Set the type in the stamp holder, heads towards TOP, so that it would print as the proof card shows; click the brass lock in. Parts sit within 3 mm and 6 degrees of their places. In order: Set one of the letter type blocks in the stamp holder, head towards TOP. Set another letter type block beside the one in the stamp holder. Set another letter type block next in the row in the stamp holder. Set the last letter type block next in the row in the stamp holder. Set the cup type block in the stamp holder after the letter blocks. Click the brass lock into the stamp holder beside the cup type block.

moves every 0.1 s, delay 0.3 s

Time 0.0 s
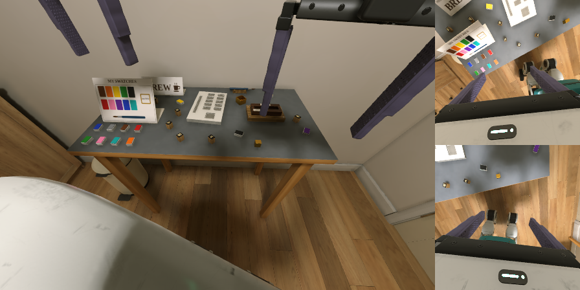C549 R541542299500600500592500462128e596489250 L447530334500600500592500462128e399486281 E523549

hold
R500498500 L500498500
R500491500e500491500 L500491500e500491500
R500483500e500482500 L500483500e500482500
R500477500e500478500 L500477500e500478500
R500474500e499478500 L500474500e502477500
R500475500e499478500 L500475500e502478500
R500479500e500479500 L500478500e501479500
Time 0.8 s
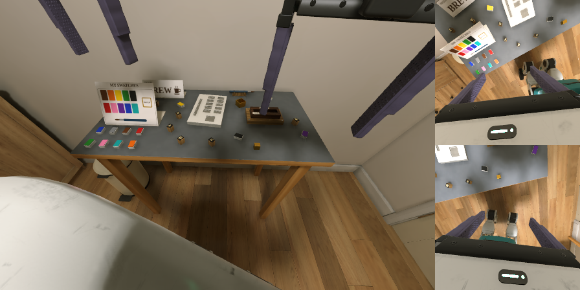C549 R541541299500600500592500462128e596488250 L447529334500600500592500462128e399486281 E523549

R500481500e500480500 L500481500e500480500
R500482500e500480500 L500482500e500481500
R500482500e501481500 L500482500e499481500
R500486500e502482501 L500486500e497482500
R500494500e502489501 L500494500e497490500
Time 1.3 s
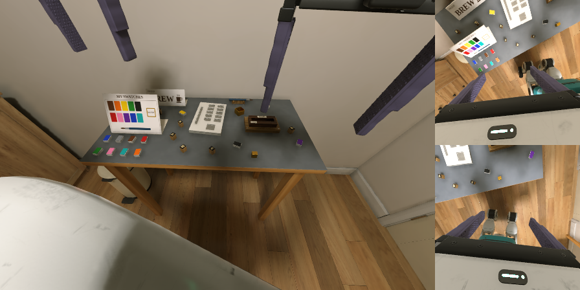C549 R541540299500600500592500462128e596488250 L447528334500600500592500462128e400486281 E523549

hold
hold
hold
hold
R500499500
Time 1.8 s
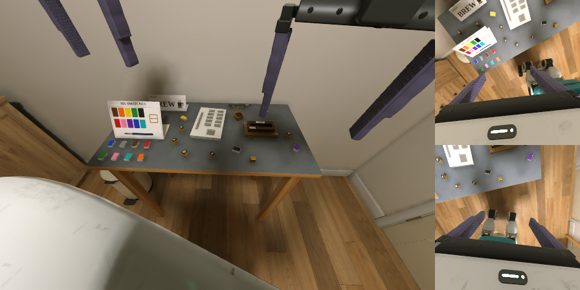C549 R541542299500600500592500462128e596489250 L447530334500600500592500462128e399486281 E523549

hold
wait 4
B501500494
B502500480
B503500464
L502500500 B504500451
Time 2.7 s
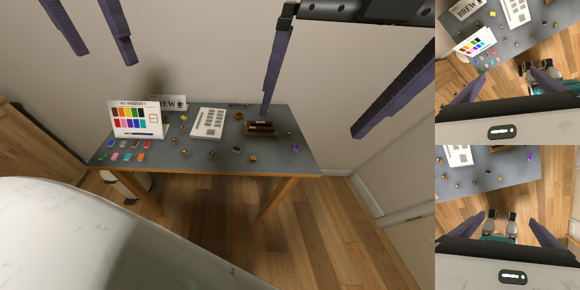C549 R541542299500600500592500462128e596489250 L447530334500600500592500462128e399486281 E523549

R501500500 B504500441
R501500499 B505499434
R501500499 L501499500 B505499432
B505500435
B505500441
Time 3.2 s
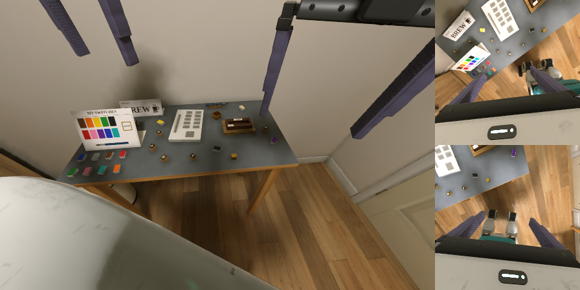C549 R541542299500600500592500462128e595489252 L447530334500600500592500462128e397486279 E523549

B504500452
L499500500 B503500465
B501500480
R498500500
L498500500
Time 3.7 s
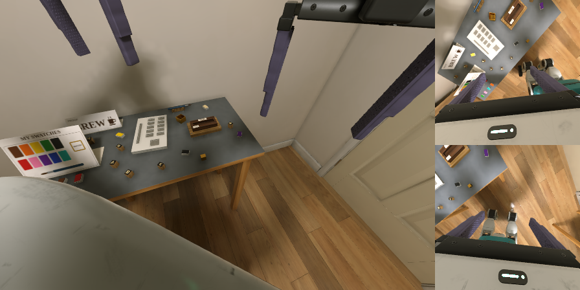C549 R541542299500600500592500462128e596489251 L447530334500600500592500462128e398486280 E523549

hold
L500500500
hold
hold
hold
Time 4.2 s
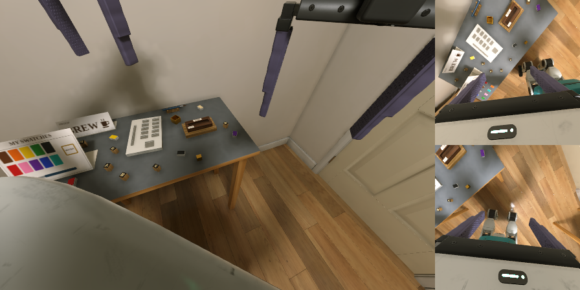C549 R541542299500600500592500462128e596489250 L447530334500600500592500462128e399486281 E523549

E507498
E528491
E556481
E577474
E577474
E555482
hold
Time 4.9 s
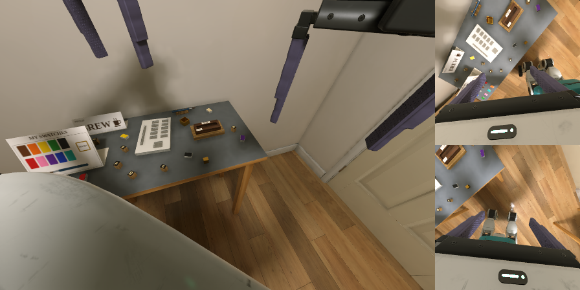C546 R550543293500600500586500449128e598490236 L462531341500600500586500449128e407487296 E531546

hold
hold
hold
hold
hold
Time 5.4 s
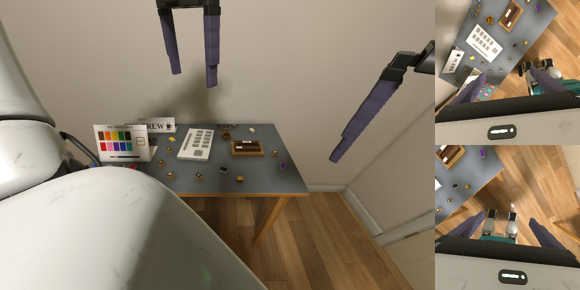C542 R563545280500600500572500430128e596491214 L489532347500600500572500430128e425489316 E545541

R504504495 L497507500500499500460
R510510489 L492515500500498500460
R519519480 L486527499500497500460
R526526472 L481539498500496500500
R531530466e524518462 L476547498500495500500
R533532464e522520458 L474550499500495500460
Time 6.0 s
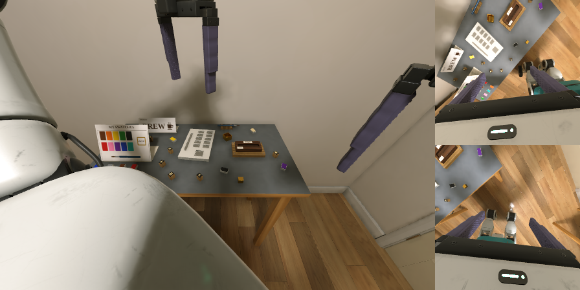C542 R566548276500600500571500430128e599492211 L487537347500600500573500432128e423491317 E545541

R531531465e519522459 L475548499500495500460e473540502
R529529467e516522462 L477545499499495501473e477541500
R527526470e511521466 L479540498500495501500e481536498
R524523474 L482536499500496501500e483511486
R522522476 L483533499500497501500e486486476
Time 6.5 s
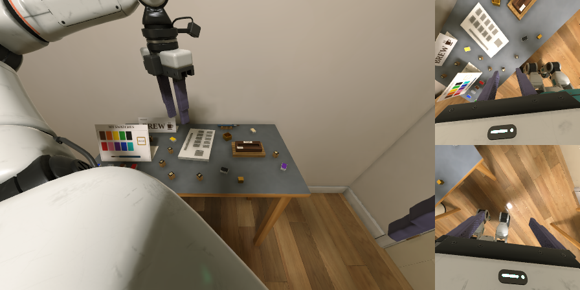C542 R583565258500600501571501430128e612503190 L474563346501600500579500439041e407511319 E545541

R523523474 L480537498500496501500e487482474
R526525472 L476545498500494500500e488486474
R525524474 L476547498500491500500
R518517481 L480542497500486501500
R510509489 L487534496500478501500
